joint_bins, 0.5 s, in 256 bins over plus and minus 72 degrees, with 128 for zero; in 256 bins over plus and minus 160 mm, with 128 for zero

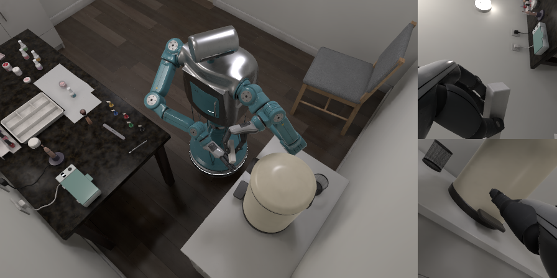R joints 75 -9 -91 89 -143 34 -143, 349 294 896, 2 44 -90, 21 87 44, 28, tips 56 104 74, 26 141 100, 5 154 101. L joints 45 72 28 127 94 -88 -22, 409 367 1224, 65 14 -74, -53 78 -32, 15, tips 15 -29 124, 21 -61 124, 3 -57 126. Torso joints 252. Camera 868 643 2246, -37 -32 -87, -64 77 -1

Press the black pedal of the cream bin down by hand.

126 121 124 121 124 127 126 76 128 128 128 128 128 128 128 128 128 136 144 116 120 139 135 132 2 127 131 129 128 126 128 128 127 129 128
